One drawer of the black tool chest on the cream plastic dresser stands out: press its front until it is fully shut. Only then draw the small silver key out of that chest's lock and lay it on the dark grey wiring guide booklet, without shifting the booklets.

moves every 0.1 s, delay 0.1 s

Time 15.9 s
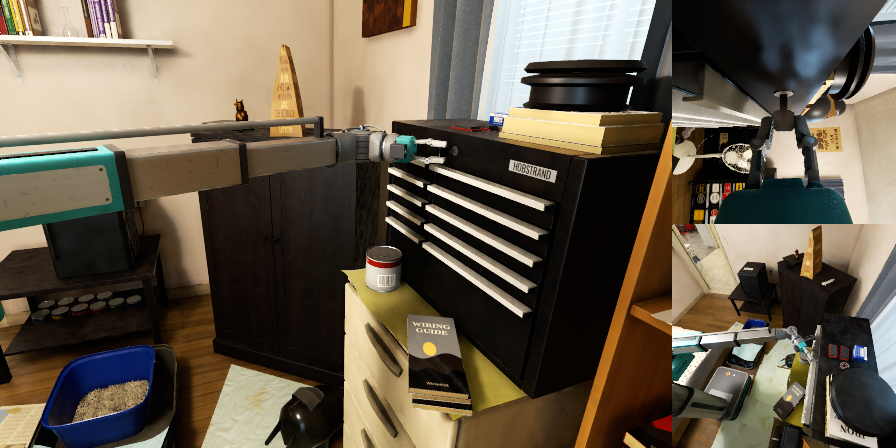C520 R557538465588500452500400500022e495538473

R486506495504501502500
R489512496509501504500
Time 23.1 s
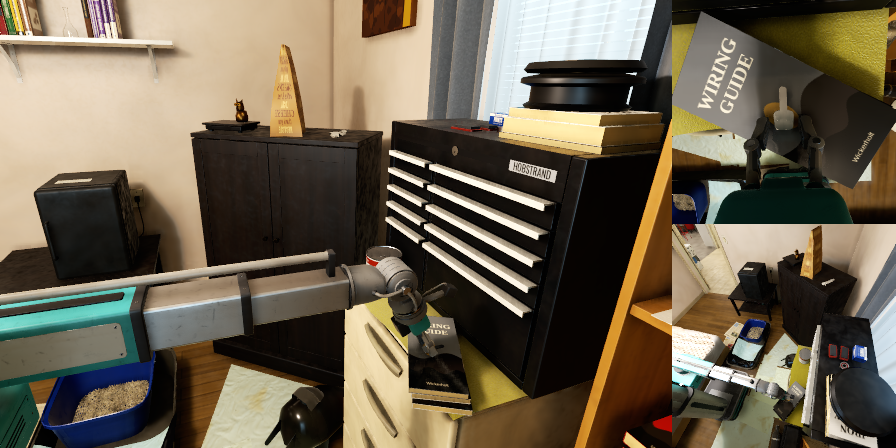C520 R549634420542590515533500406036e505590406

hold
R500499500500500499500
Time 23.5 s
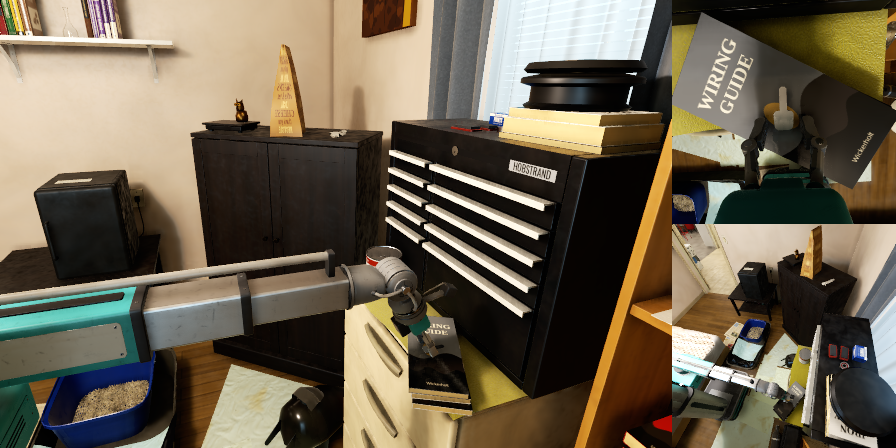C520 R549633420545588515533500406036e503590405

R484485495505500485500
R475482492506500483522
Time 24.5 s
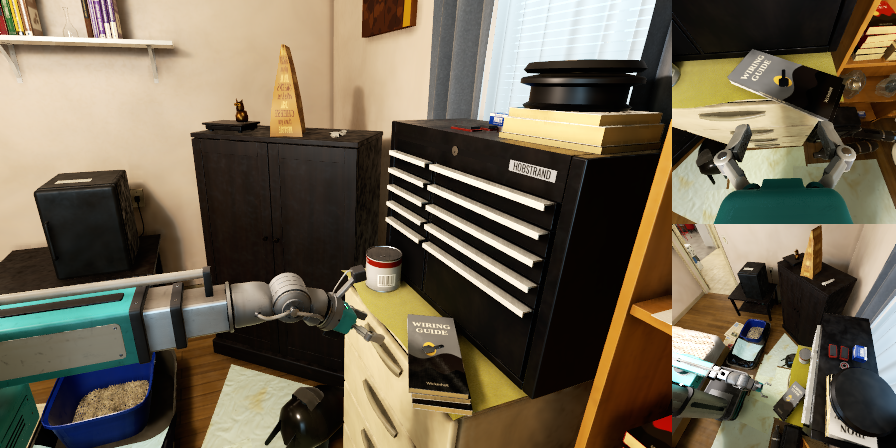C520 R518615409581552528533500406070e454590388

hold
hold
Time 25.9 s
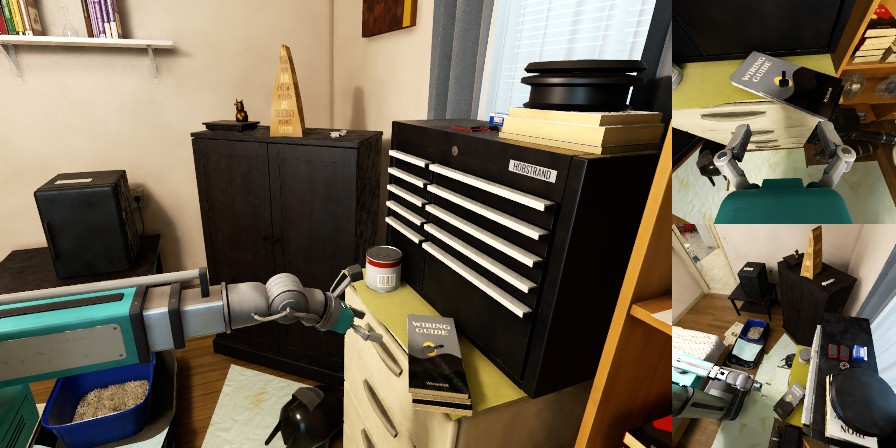C520 R518615409581551528533500406070e454590388

hold
hold
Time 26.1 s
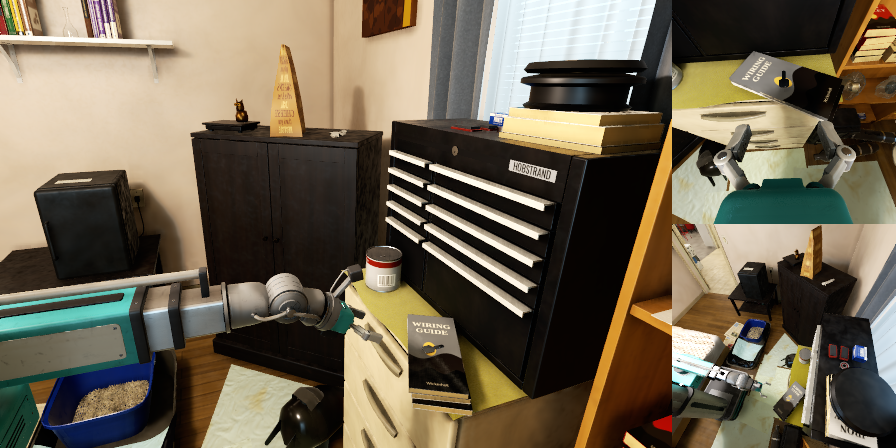C520 R518615409581551528533500406070e454590388

done
